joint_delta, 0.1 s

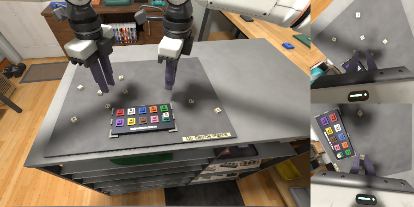R joints 100 18 -91 84 99 -93 -4, 486 -48 86, 0 0 -100, 94 -33 0, 17. L joints 117 31 -115 93 113 -80 124, 479 158 84, -2 1 -100, 94 -34 -2, 26. Torso joints 350. Base. Head 0 52. Camera 145 0 412, 62 0 -79, 0 -100 0

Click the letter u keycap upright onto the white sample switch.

R512479496567519520821483 L501537473480487511561500 B500500500
